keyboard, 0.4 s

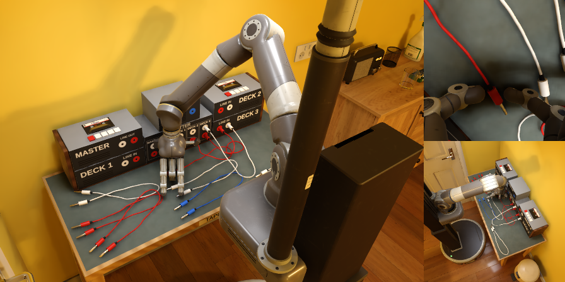R -107 990 1023, 0 100 -7, 7 -7 -99, 27, tips 0 -26 158, 30 125 157, 0 24 160, -30 125 157. Camera 996, 3 63 78, 100 -4 0

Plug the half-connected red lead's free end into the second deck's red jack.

> x13 thumb 0 1 0 middle 0 -5 0
